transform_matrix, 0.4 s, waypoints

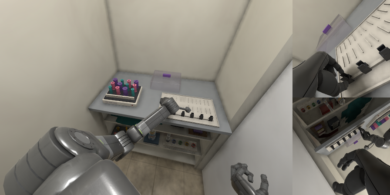R 433 -112 161, 99 -13 0, 12 90 -42, 37, tips 15 20 124, 23 73 126, 7 73 125, -10 40 66, -21 39 60. L 567 366 47, 8 24 -97, -82 -54 -20, 9, tips 15 -30 124, 15 -64 125, 7 -44 74, -10 -40 66, -21 -39 59. Base. Head 44 41. Camera 51 59 657, 55 52 -65, 69 -72 0
right matrix: -0.055 0.116 0.992 0.433 -0.412 0.902 -0.129 -0.112 -0.909 -0.416 -0.002 0.161; gripper: 0.037; thumb: 0.015 0.020 0.124; index: 0.023 0.073 0.126; middle: 0.007 0.073 0.125; ring: -0.010 0.040 0.066; little: -0.021 0.039 0.060
left matrix: 0.570 -0.818 0.079 0.567 -0.808 -0.540 0.236 0.366 -0.150 -0.198 -0.969 0.047; gripper: 0.009; thumb: 0.015 -0.030 0.124; index: 0.015 -0.064 0.125; middle: 0.007 -0.044 0.074; ring: -0.010 -0.040 0.066; little: -0.021 -0.039 0.059
base: 0.000 0.000 0.000
head: 0.764 0.710

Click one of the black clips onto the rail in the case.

right gripper: 0.038; index: 0.023 0.074 0.126; ring: -0.010 0.040 0.065; little: -0.022 0.039 0.059
left matrix: 0.569 -0.818 0.078 0.567 -0.808 -0.540 0.236 0.366 -0.151 -0.198 -0.969 0.048; gripper: 0.000; thumb: 0.015 -0.037 0.124; index: 0.015 -0.057 0.125; middle: 0.006 -0.043 0.074
